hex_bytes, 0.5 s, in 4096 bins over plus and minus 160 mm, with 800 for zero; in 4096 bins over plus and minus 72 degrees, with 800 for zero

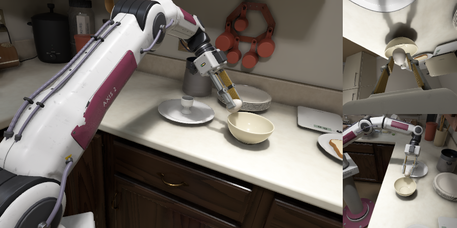R 231 290 731, 56 71 -41, 60 -1 80, 42. Camera 413, 4 44 90, 100 -9 0

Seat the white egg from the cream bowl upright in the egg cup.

B3189F3A8604551725BC5
